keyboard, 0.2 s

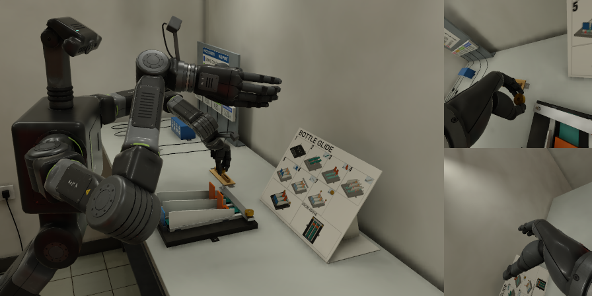R 77 175 912, 75 11 65, 64 8 -76, 96, tips 15 -12 123, 21 106 124, 4 106 125, -13 107 122, -28 104 102. L 10 616 1432, 1 100 0, -42 1 -91, 21, tips 15 -29 124, 24 -63 126, 6 -66 125, -10 -43 56, -22 -42 51. Base. Camera 721, 1 35 94, 100 -2 0

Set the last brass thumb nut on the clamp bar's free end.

R> s1 L> d5 f10 s21 x15
